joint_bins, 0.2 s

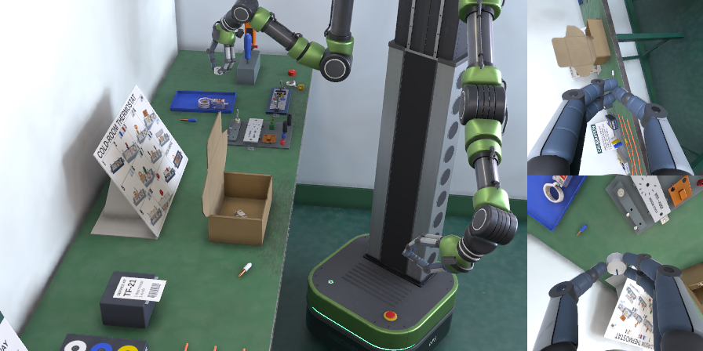R joints 59 -5 130 -13 -82 -148, 288 -564 1052, 20 -5 -98, 0 100 -6, 21, tips 0 -19 145, 12 19 147, -12 19 146. L joints 36 49 27 24 -85 -130, 615 420 978, 8 -90 -43, 10 43 -90, 0, tips 0 3 144, 12 -5 146, -12 -5 146. Torso joints 739. Base. Camera 1848 1057 2068, -62 -56 -54, -67 74 0

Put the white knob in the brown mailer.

101 118 138 118 126 141 12 128 128 128 128 128 128 128 128 128 128 128 128 128 128 128 1 128 128 128 128 128 128 128 128 128 128 128 128 128
